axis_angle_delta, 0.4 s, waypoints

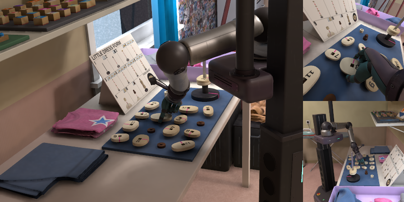R 436 232 31, 22 34 -91, 84 -54 0, 40, tips 15 8 125, 15 84 126, 6 44 74, -10 40 66, -21 39 60. Base. Camera -1131 863 783, 87 -33 -37, -38 -92 -7

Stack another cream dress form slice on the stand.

position: 0.0 -0.1 1.0; rotation: -0.08 0.05 -1.00 0.8; gripper: 2.3; thumb: 0.0 0.7 0.0; index: 0.0 -0.7 0.0; middle: 0.0 0.0 -0.4; ring: 0.0 0.0 -0.3; little: 0.1 0.0 -0.3
